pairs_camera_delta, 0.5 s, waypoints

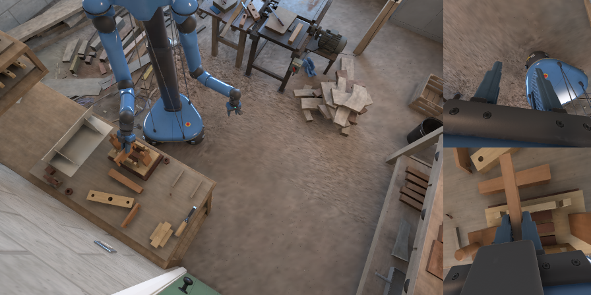R -556 14 1486, -24 78 58, -87 -44 23, 18. L 77 -246 1827, -5 40 92, -96 24 -16, 45. Base. Camera 2443, 5 -39 -92

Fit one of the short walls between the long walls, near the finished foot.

R: position x=+56 y=-7 z=+29 rotation rx=+7.8 ry=-1.1 rz=+0.1 grip=-18 | L: position x=+0 y=+0 z=+0 | base forward=+0 left=+0 turn_left=+0.0
